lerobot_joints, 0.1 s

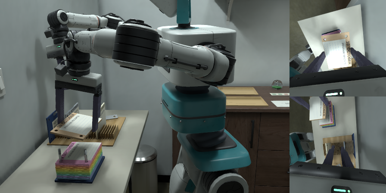R joints 109 36 -95 85 119 -90 -10, 483 -130 217, -10 26 -96, 85 -47 -22, 26. L joints 111 39 -101 110 102 -79 -43, 445 121 159, 12 -10 -99, 92 -38 15, 104. Torso joints 374. Base. Camera 360 1019 505, -14 -95 -29, -99 15 -3
{"right_j1.pos": 108.9, "right_j2.pos": 36.2, "right_j3.pos": -95.1, "right_j4.pos": 84.7, "right_j5.pos": 118.8, "right_j6.pos": -89.7, "right_j7.pos": -10.3, "right_grip.pos": 21, "left_j1.pos": 111.0, "left_j2.pos": 38.7, "left_j3.pos": -101.3, "left_j4.pos": 109.6, "left_j5.pos": 101.8, "left_j6.pos": -78.8, "left_j7.pos": -43.2, "left_grip.pos": 81, "t1.pos": 374.5, "forward.pos": 0.0, "left.pos": 0.0, "turn_left.pos": 0.0}

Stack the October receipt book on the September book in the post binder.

{"right_j1.pos": 109.5, "right_j2.pos": 41.0, "right_j3.pos": -98.4, "right_j4.pos": 90.8, "right_j5.pos": 110.9, "right_j6.pos": -91.8, "right_j7.pos": -19.2, "right_grip.pos": 21, "left_j1.pos": 109.0, "left_j2.pos": 33.6, "left_j3.pos": -103.8, "left_j4.pos": 102.9, "left_j5.pos": 104.2, "left_j6.pos": -82.3, "left_j7.pos": -40.3, "left_grip.pos": 78, "t1.pos": 374.4, "forward.pos": -0.1, "left.pos": 0.0, "turn_left.pos": 0.0}
